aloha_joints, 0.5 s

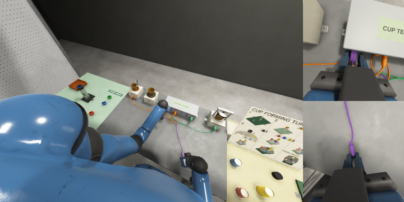R joints -20 -27 126 3 -84 -11, 306 -122 17, 22 13 -97, 51 -86 0, 13. L joints -10 15 85 -5 -73 9, 629 135 42, 47 -1 -88, -2 -100 0, 31. Torso joints 745. Base. Camera 99 32 815, 57 26 -78, 41 -91 0
[-0.176, 0.270, 1.479, -0.080, -1.266, 0.161, 0.33, -0.349, -0.471, 2.200, 0.050, -1.473, -0.185, 0.14, 0.745, 0.000, 0.000, 0.000]

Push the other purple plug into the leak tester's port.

[-0.177, 0.254, 1.530, -0.077, -1.304, 0.159, 0.33, -0.350, -0.468, 2.233, 0.049, -1.507, -0.182, 0.00, 0.745, 0.000, 0.000, 0.000]
